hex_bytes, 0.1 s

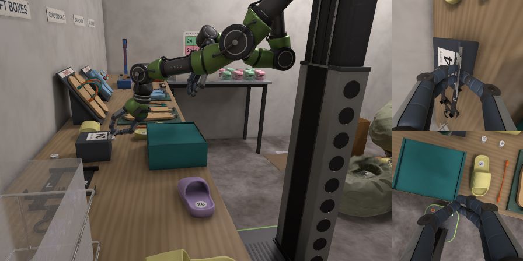R -8 216 1097, -38 91 -15, -48 -6 87, 0, tips 0 -4 145, 12 6 146, -12 5 146. L -287 337 953, -70 70 -17, 68 72 16, 0, tips 0 7 144, 12 -7 146, -12 -7 146. Base. Camera 428, 1 33 95, 100 -2 0

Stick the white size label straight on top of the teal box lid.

800800800800800800FF58008008008008008008008008008057AC7AB8148027FEFF1800800800800800800800800800800800800
